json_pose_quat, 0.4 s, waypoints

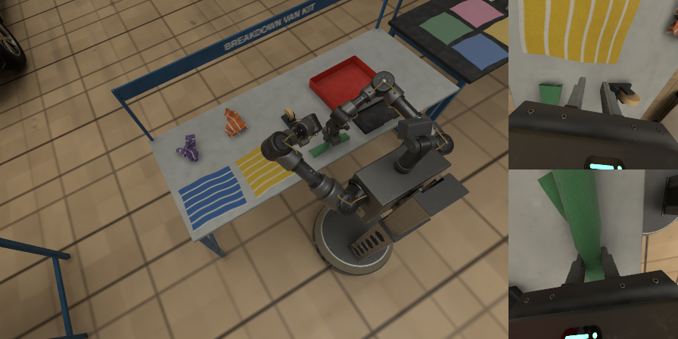R 444 13 30, 0 0 -100, -100 0 0, 28. L 515 207 145, 37 1 -93, 93 1 37, 28. Base. Camera -134 696 1407, 43 -15 -89, -48 -87 -9
{"right": {"position": [0.444, 0.013, 0.030], "rotation": [0.000, 0.709, -0.705, 0.002], "gripper": 0.028}, "left": {"position": [0.515, 0.207, 0.145], "rotation": [0.133, 0.691, 0.697, 0.136], "gripper": 0.028}, "base": [0.000, 0.000, 0.000]}

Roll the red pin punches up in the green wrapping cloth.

{"right": {"position": [0.447, 0.013, 0.032], "rotation": [-0.001, 0.712, -0.702, 0.003], "gripper": 0.018}, "left": {"position": [0.514, 0.207, 0.146], "rotation": [0.130, 0.692, 0.698, 0.132]}, "base": [-0.001, 0.000, 0.000]}
